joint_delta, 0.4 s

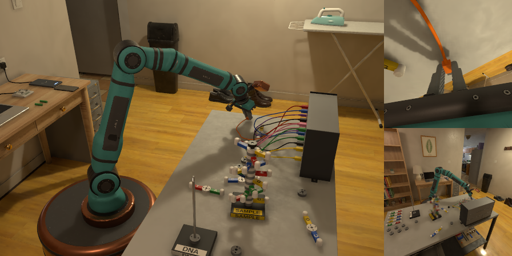R joints -40 14 104 13 39 -27, 646 525 30, 22 37 -90, -85 52 0, 15. Base. Camera 917 -1151 897, -29 82 -49, 95 32 -2

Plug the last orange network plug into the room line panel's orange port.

R514419509411616654485 B500500500
